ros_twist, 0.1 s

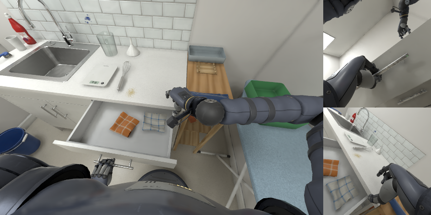R 436 13 1013, 29 20 -94, 77 53 35, 41, tips 15 8 124, 15 85 125, 6 43 74, -10 41 66, -22 39 60. L 195 271 803, 98 -1 -21, -21 0 -98, 0, tips 16 -42 123, 21 -50 124, 7 -45 123, -11 -47 119, -27 -57 109. Base. Head 9 54. Camera 121 12 1420, 58 9 -81, 15 -99 0

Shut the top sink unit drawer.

right_twist: {linear: {x: 0.000, y: 0.000, z: 0.000}, angular: {x: 0.00, y: 0.00, z: 0.00}}
right_gripper: {position: 0.041}
right_thumb: {thumb_x: 0.000, thumb_y: 0.000, thumb_z: 0.000}
right_index: {index_x: 0.000, index_y: 0.000, index_z: 0.000}
right_middle: {middle_x: 0.000, middle_y: 0.000, middle_z: 0.000}
right_ring: {ring_x: 0.000, ring_y: 0.000, ring_z: 0.000}
right_little: {little_x: 0.000, little_y: 0.000, little_z: 0.000}
left_twist: {linear: {x: 0.066, y: -0.003, z: 0.000}, angular: {x: 0.00, y: 0.00, z: 0.00}}
left_gripper: {position: 0.000}
left_thumb: {thumb_x: 0.000, thumb_y: 0.000, thumb_z: 0.000}
left_index: {index_x: 0.000, index_y: 0.000, index_z: 0.000}
left_middle: {middle_x: 0.000, middle_y: 0.000, middle_z: 0.000}
left_ring: {ring_x: 0.000, ring_y: 0.000, ring_z: 0.000}
left_little: {little_x: -0.010, little_y: 0.010, little_z: 0.003}
cmd_vel: {linear: {x: 0.000, y: 0.000}, angular: {z: 0.00}}
head: {pan: 0.00, tilt: 0.00}
